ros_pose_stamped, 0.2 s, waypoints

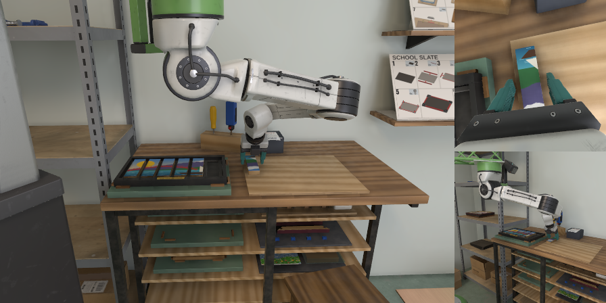R 822 113 889, 41 29 -87, 58 -82 0, 66. Base. Camera -200 -433 1335, 79 51 -34, 54 -84 0
pose: {position: {x: 0.8222, y: 0.1134, z: 0.8891}, orientation: {x: -0.921, y: -0.292, z: -0.245, w: 0.078}}
gripper: {position: 0.0657}
base: {forward: 0.0000, left: 0.0000, turn_left: 0.000}

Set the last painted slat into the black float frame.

pose: {position: {x: 0.8231, y: 0.1143, z: 0.8848}, orientation: {x: -0.922, y: -0.291, z: -0.244, w: 0.078}}
gripper: {position: 0.0257}
